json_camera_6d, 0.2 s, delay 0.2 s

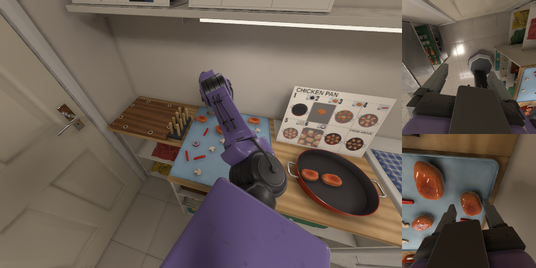R 67 -165 901, 17 66 73, 2 -75 67, 65. L -546 196 103, 0 66 75, 58 -61 54, 94. Base. Head -54 49. Camera 612, 0 -66 -75
{"right": {"position": [0.067, -0.165, 0.901], "rotation": [-0.984, 0.100, 0.144, 0.022, -0.746, 0.666], "gripper": 0.065}, "left": {"position": [-0.546, 0.196, 0.103], "rotation": [-0.812, -0.439, 0.385, 0.584, -0.610, 0.537], "gripper": 0.094}, "base": [0.000, 0.000, 0.000], "head": [-0.948, 0.849]}

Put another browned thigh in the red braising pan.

{"right": {"position": [0.067, -0.151, 0.917], "rotation": [-0.985, 0.100, 0.144, 0.021, -0.747, 0.664], "gripper": 0.065}, "left": {"position": [-0.546, 0.196, 0.103], "rotation": [-0.812, -0.439, 0.385, 0.583, -0.610, 0.537], "gripper": 0.094}, "base": [0.000, 0.000, 0.000], "head": [-0.948, 0.849]}
